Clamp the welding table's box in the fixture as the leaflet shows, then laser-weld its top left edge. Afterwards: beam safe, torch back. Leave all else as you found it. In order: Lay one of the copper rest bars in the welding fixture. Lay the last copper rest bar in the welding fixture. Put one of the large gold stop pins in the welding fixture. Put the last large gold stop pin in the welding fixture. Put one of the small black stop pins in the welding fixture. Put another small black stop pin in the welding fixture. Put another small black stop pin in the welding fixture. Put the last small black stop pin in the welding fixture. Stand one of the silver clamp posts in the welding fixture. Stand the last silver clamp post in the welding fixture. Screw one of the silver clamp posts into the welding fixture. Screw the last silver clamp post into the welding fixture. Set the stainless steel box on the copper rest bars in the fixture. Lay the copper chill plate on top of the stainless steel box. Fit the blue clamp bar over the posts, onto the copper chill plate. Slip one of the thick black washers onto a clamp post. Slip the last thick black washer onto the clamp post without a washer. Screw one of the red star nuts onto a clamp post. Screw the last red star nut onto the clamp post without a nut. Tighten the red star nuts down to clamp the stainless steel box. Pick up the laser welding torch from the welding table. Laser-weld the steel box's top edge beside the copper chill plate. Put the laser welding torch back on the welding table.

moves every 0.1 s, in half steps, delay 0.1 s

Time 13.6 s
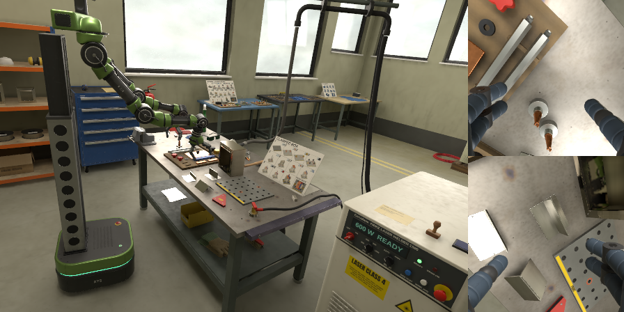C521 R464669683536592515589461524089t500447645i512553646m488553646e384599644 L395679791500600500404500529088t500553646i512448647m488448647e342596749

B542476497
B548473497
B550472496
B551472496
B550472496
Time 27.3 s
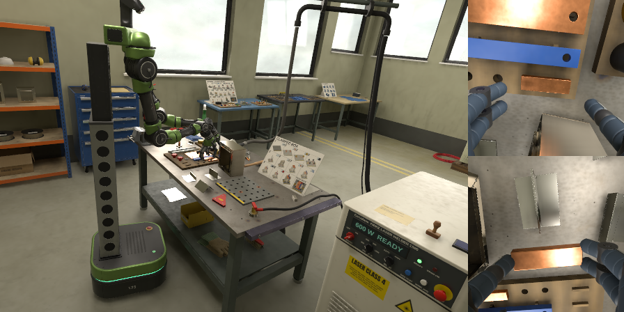C521 R470681706500600500422500438073t500456645i512546646m488546646e399626630 L476690757500600500578500562088t500553646i512448647m488448647e379621725

hold
L498530500500502500500
L498560500
L496578500
L496570498
L498546498
hold
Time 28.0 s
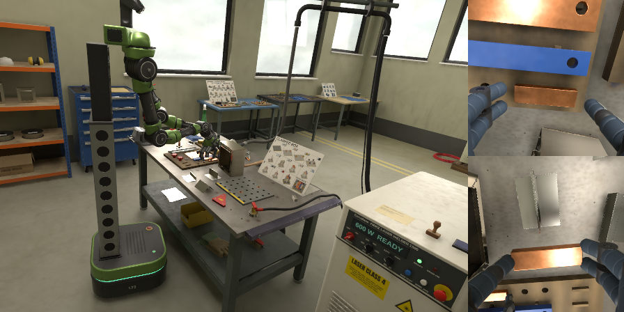C521 R470681706500600500422500438073t500456645i512546646m488546646e399626630 L476702757499600500579501562088t500553646i512448647m488448647e383620726

hold
hold
hold
Lt500496500i500504500m500504500
Lt500495500i500505500m500505500
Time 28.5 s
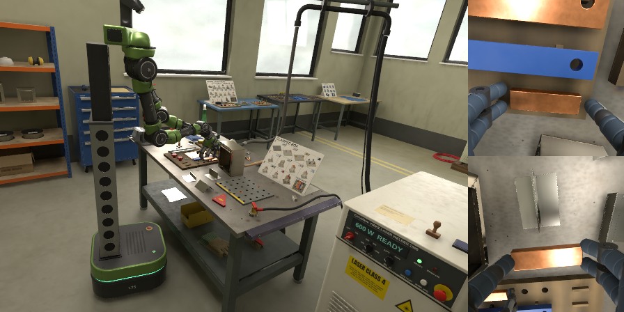C521 R470681706500600500422500438073t500456645i512546646m488546646e399626630 L476704757499600500579501562088t500553646i512448647m488448647e383619726

Lt500495500
Lt500495500i500505500m500505500
Lt500499500i500505500m500505500
L496500500i500505500m500505500
Lt500501500i500505500m500501500
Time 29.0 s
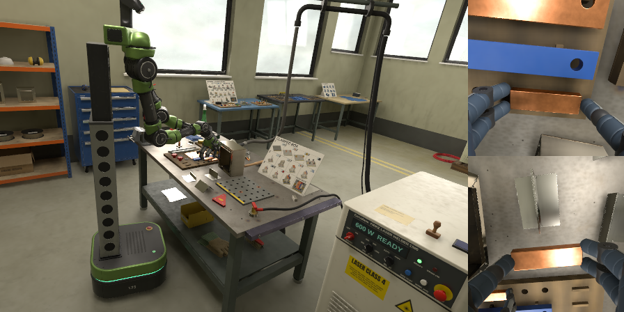C521 R470681706500600500422500438073t500456645i512546646m488546646e399626630 L476704757500600500579500562079t500549645i512452646m488452646e383620726

Lt500486499i500510500m500510500
Lt500472496i500520499m500520499
Lt500462491i500529496m500529496
R496492496502500498500 L498494500t500465492m500530496
R483466481512500490500 L498468500t500464491i500532495m500532495
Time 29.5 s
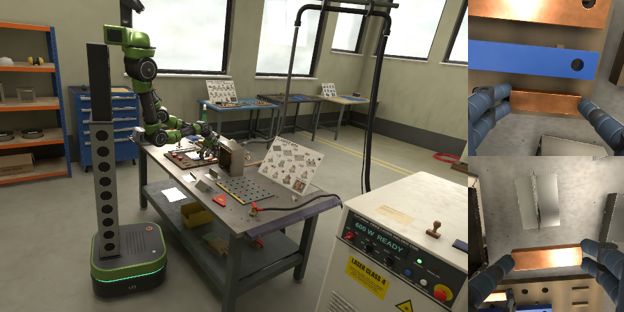C521 R470681706500600500422500438073t500456645i512546646m488546646e399627630 L476704757499600499579501562073t500544645i512454646m488454646e383620726

R467434463523502481500 L498432498
R450404446537502467500 L502388490
R442388438548500460500 L505358482500502496500
R442390438548500456500 L507344474
R450402446542500460500 L511342470502500500500
